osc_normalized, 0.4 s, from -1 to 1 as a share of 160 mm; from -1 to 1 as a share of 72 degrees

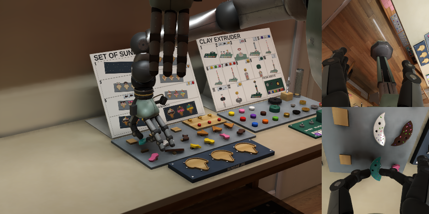R 525 -443 49, -5 4 -100, -77 64 6, 17, tips 0 -19 129, 23 95 135, 0 15 130, -23 96 134. L 449 185 507, 0 0 -100, 0 -100 0, 126, tips 0 76 145, 23 -74 147, 0 -74 147, -23 -74 147. Base. Camera 434 1120 765, 3 -93 -36, -100 -4 4

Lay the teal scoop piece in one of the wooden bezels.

[-0.328, -0.060, 0.030, -0.008, -0.006, -0.013, 0.77, 0.000, 0.000, 0.000, 0.000, 0.000, 0.000, 0.000, 0.000, 0.000, 0.000, 0.000, 0.000, 0.000, 0.000, 0.000, 0.000, 0.000, 0.000, -1.00, 0.000, 0.000, 0.000, 0.000, 0.000, 0.000, 0.000, 0.000, 0.000, 0.000, 0.000, 0.000, 0.000, 0.000, 0.000]
